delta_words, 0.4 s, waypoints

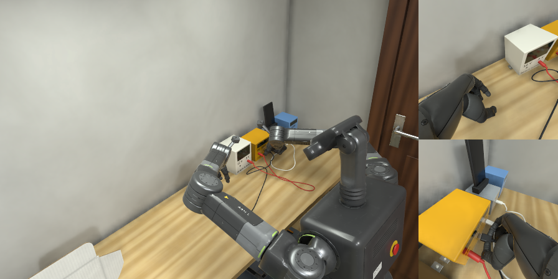R 214 984 1464, -40 89 23, 65 10 75, 4, tips 17 32 107, 18 58 108, 7 45 62, -10 43 56, -22 42 51. L -7 918 1198, 34 94 9, 66 -17 -73, 14, tips 15 -26 125, 15 -68 126, 6 -43 74, -10 -40 66, -21 -39 60. Base. Camera 1012, -4 52 86, 100 7 0

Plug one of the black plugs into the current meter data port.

R right 1 up 1 away 3 tipaway 8 tipright 7 close 4t501511495i503488493m500500500r500499500l501500500 L right 0 close 1t500499500i500500500m500500500r500500499l500499500 B500500500
